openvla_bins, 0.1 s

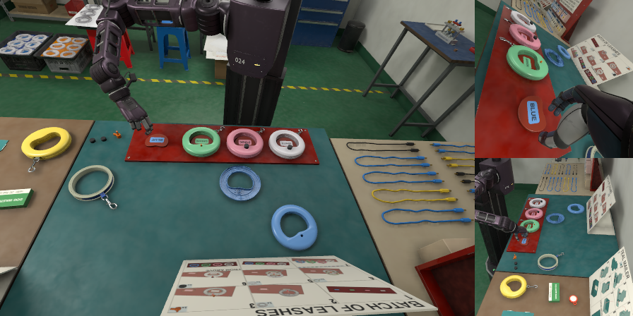R -329 -105 788, -7 64 77, 78 51 -36, 36, tips 13 15 105, 20 63 105, 6 63 105, -8 34 55, -18 33 50. Base. Camera 648, 10 -63 -77

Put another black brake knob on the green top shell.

109 127 126 128 134 136 109 128 127 128 128 129 128 128 128 128 128 128 128 128 128 128 128 128 128
